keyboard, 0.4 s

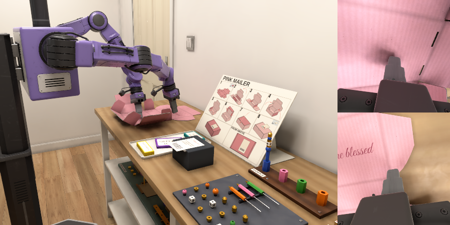R 33 420 1383, 23 97 12, 46 0 -89, 0. L -158 452 1385, 14 95 -28, 44 -31 -84, 0. Base. Camera 474, 0 30 95, 100 0 0

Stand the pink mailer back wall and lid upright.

R> a14 r10 s7 L> f9
